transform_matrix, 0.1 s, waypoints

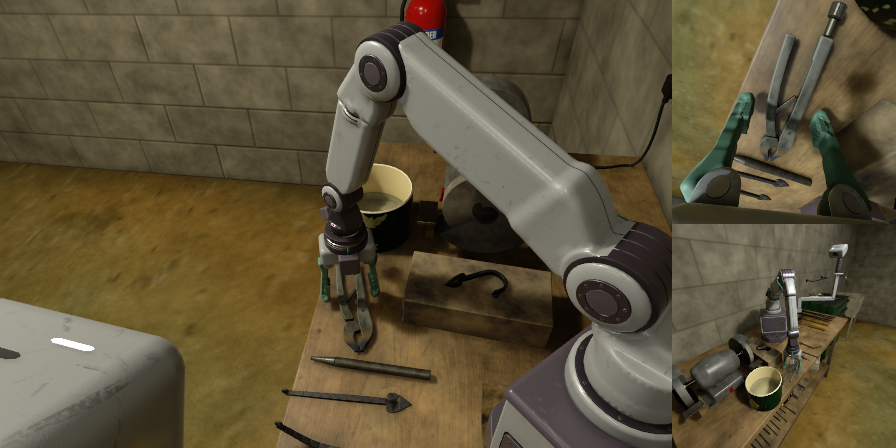R 409 74 31, -1 0 -100, -47 -88 0, 70. Camera -63 363 698, 64 -37 -68, -55 -83 -6
matrix: 0.880 -0.475 -0.008 0.409 -0.475 -0.880 0.000 0.074 -0.007 0.004 -1.000 0.031; gripper: 0.070

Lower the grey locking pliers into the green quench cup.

matrix: 0.880 -0.475 -0.007 0.408 -0.475 -0.880 0.000 0.073 -0.006 0.003 -1.000 0.015
